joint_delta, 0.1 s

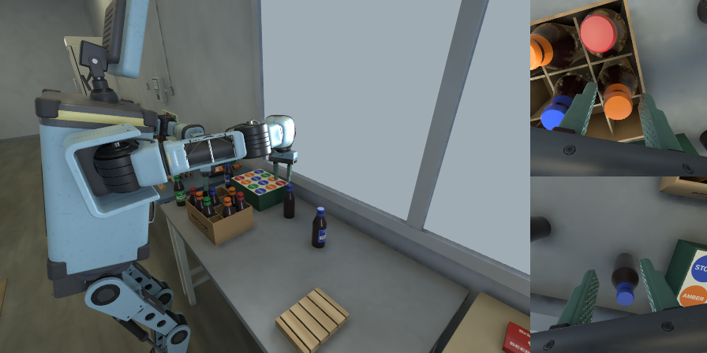R joints 107 14 -103 52 101 -88 12, 600 -153 989, -9 -6 -99, -42 91 -1, 47. L joints 93 35 -94 115 81 -87 57, 369 126 922, -9 3 -100, 41 91 -1, 47. Torso joints 487. Base. Camera -25 -883 1444, 54 73 -42, 80 -60 -3

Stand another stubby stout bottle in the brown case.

R500500500501500500500500 L512502511508516488503500 B500500500
